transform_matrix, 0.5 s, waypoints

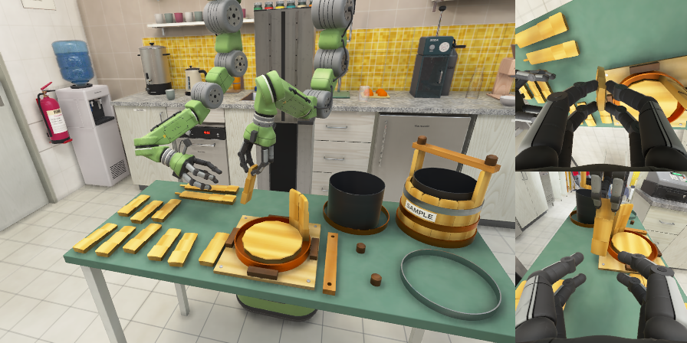R 440 -141 939, 1 92 -39, 98 7 17, 49, tips 18 -32 147, 18 32 146, -18 33 147, -18 -32 147. L 438 1 991, 0 -23 -97, 24 94 -23, 7, tips 19 12 146, 18 -11 147, -18 -10 147, -18 12 146. Base. Camera 1228 248 1370, -87 -26 -43, -27 96 -4
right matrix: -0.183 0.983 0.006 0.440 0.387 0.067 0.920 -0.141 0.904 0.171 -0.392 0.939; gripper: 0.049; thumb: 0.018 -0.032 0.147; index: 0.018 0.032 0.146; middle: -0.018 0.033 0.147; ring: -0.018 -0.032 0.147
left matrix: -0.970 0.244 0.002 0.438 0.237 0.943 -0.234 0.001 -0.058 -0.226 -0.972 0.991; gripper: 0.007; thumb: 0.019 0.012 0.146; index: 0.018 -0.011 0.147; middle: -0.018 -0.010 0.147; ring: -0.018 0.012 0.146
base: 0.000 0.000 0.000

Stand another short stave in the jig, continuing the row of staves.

right matrix: -0.692 0.722 0.001 0.445 0.565 0.541 0.623 -0.274 0.449 0.432 -0.783 0.919; gripper: 0.048; thumb: 0.018 -0.033 0.147; index: 0.018 0.032 0.147; ring: -0.018 -0.033 0.147
left matrix: -0.630 0.777 0.007 0.443 0.769 0.625 -0.132 0.039 -0.107 -0.078 -0.991 0.991; gripper: 0.000; thumb: 0.019 0.003 0.143; index: 0.018 0.003 0.141; middle: -0.018 0.004 0.140; ring: -0.018 -0.002 0.141
base: -0.001 0.000 0.000
